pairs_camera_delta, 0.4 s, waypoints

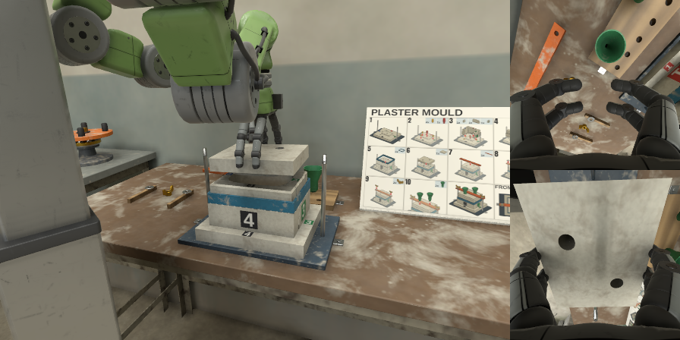R 14 -35 717, 5 96 29, 36 -29 89, 126, tips 18 -80 142, 18 80 142, -18 80 142, -18 -80 142. L 1 -86 997, 3 96 29, 18 28 -94, 37, tips 18 28 132, 18 -25 129, -18 -25 129, -18 25 129. Base. Camera 371, -4 -96 -29

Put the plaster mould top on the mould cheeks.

R: position x=-1 y=+3 z=+0 rotation rx=+0.0 ry=+0.2 rz=+0.4 thumb thumb_x=+0 thumb_y=+43 thumb_z=+8 index index_x=+0 index_y=-58 index_z=+6 middle middle_x=+0 middle_y=-61 middle_z=+6 ring ring_x=+0 ring_y=+60 ring_z=+6 | L: position x=+0 y=+0 z=+1 grip=+8 thumb thumb_x=+0 thumb_y=+2 thumb_z=-1 index index_x=+0 index_y=-6 index_z=+2 middle middle_x=+0 middle_y=-6 middle_z=+2 ring ring_x=+0 ring_y=+6 ring_z=+2 | base forward=+0 left=+0 turn_left=+0.0
